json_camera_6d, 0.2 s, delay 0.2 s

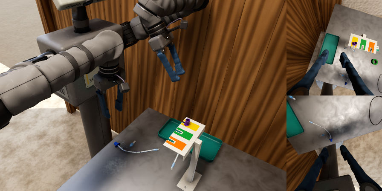R -111 52 770, -3 78 62, -71 42 -56, 39. L 127 -79 785, 45 83 33, -48 53 -70, 36. Camera 759, 0 -80 -60
{"right": {"position": [-0.111, 0.052, 0.770], "rotation": [0.703, 0.459, -0.544, -0.711, 0.420, -0.565], "gripper": 0.039}, "left": {"position": [0.127, -0.079, 0.785], "rotation": [0.756, -0.156, -0.636, -0.478, 0.531, -0.699], "gripper": 0.036}}

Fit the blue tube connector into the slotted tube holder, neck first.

{"right": {"position": [-0.112, 0.052, 0.770], "rotation": [0.704, 0.458, -0.543, -0.710, 0.421, -0.565], "gripper": 0.039}, "left": {"position": [0.125, -0.075, 0.780], "rotation": [0.756, -0.158, -0.636, -0.479, 0.529, -0.701], "gripper": 0.036}}
